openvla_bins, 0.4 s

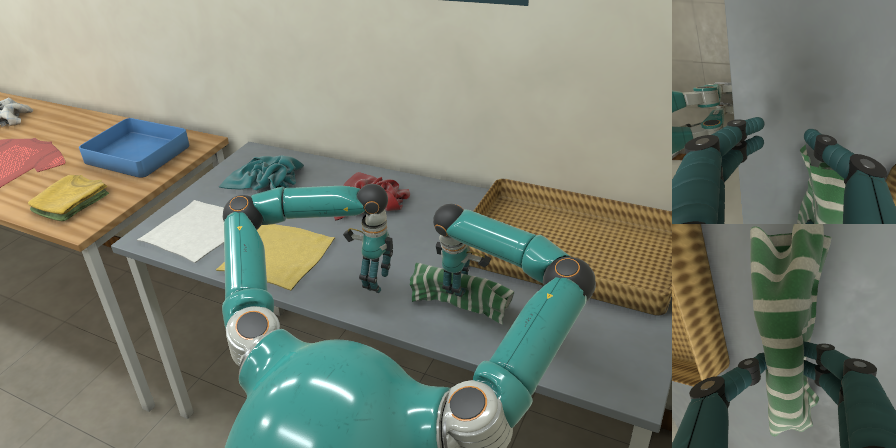R 303 138 1639, 24 62 74, -45 75 -49, 29, tips 0 -23 145, 12 23 146, -12 22 146. L 107 136 1673, 10 82 57, 50 -54 68, 43, tips 0 31 146, 12 -29 147, -12 -30 147. Base. Camera 1153, -10 -82 -56

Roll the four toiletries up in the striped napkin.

121 143 123 141 131 121 25 128 128 128 128 127 128 128 128 128 128 128 128 128 128 128 89 128 128 128 128 128 128 128 128 128 128 128 128
